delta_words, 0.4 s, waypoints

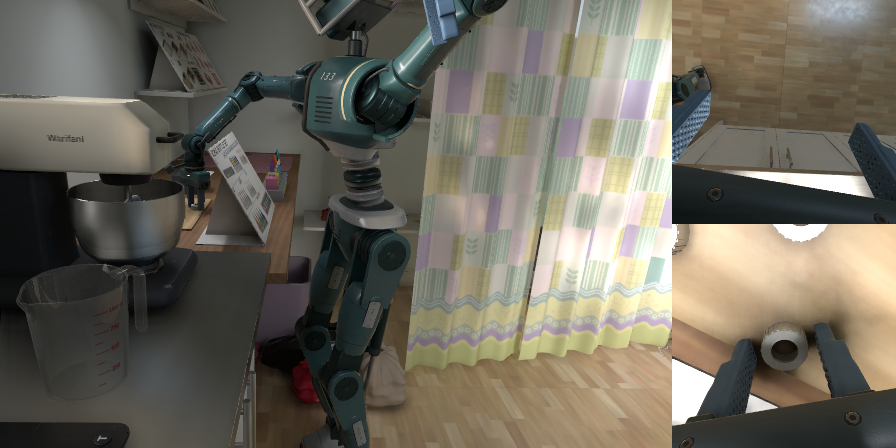R -455 448 1592, 1 100 -1, -75 1 66, 47. L 148 -62 728, 32 95 -2, -8 0 -100, 110. Base. Camera 1321, 1 30 96, 100 -5 0

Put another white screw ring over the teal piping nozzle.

R right 0 tipaway 0 close 25 L right 0
